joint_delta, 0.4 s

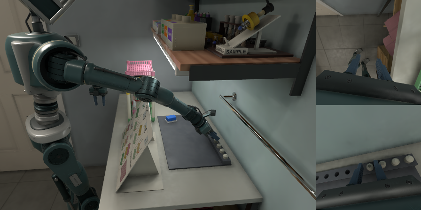R joints 73 36 -121 45 45 -27 -90, 669 -466 68, 63 -36 -69, -50 -87 0, 31. L joints 32 62 -64 117 -125 78 98, 331 270 62, 0 0 -100, 70 -71 0, 46. Torso joints 501. Base. Camera -88 -990 670, 53 73 -44, 81 -59 0

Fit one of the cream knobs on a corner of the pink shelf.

R459458505409539538465500 B500500500
